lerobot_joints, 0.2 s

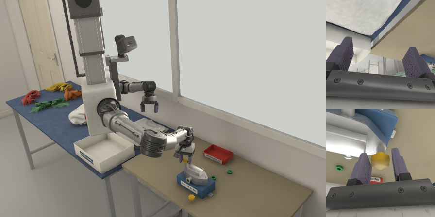R joints 97 70 -118 121 80 -70 -4, 405 -357 147, 0 0 -100, -83 56 0, 40. L joints 33 57 -39 136 85 -95 117, 326 220 190, -13 -32 -94, 79 -61 9, 94. Torso joints 424. Base. Camera -3 -1705 1173, 19 87 -45, 97 -25 -6
{"right_j1.pos": 96.9, "right_j2.pos": 70.3, "right_j3.pos": -118.3, "right_j4.pos": 121.2, "right_j5.pos": 80.2, "right_j6.pos": -70.2, "right_j7.pos": -4.2, "right_grip.pos": 43, "left_j1.pos": 32.9, "left_j2.pos": 57.4, "left_j3.pos": -39.0, "left_j4.pos": 136.3, "left_j5.pos": 85.2, "left_j6.pos": -94.8, "left_j7.pos": 117.3, "left_grip.pos": 100, "t1.pos": 423.6, "forward.pos": 0.0, "left.pos": 0.0, "turn_left.pos": 0.0}

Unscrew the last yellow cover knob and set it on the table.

{"right_j1.pos": 95.9, "right_j2.pos": 70.4, "right_j3.pos": -117.2, "right_j4.pos": 121.1, "right_j5.pos": 80.0, "right_j6.pos": -70.6, "right_j7.pos": 25.7, "right_grip.pos": 43, "left_j1.pos": 32.8, "left_j2.pos": 57.4, "left_j3.pos": -39.0, "left_j4.pos": 136.2, "left_j5.pos": 85.1, "left_j6.pos": -94.8, "left_j7.pos": 117.3, "left_grip.pos": 100, "t1.pos": 424.2, "forward.pos": 0.0, "left.pos": 0.0, "turn_left.pos": 0.0}
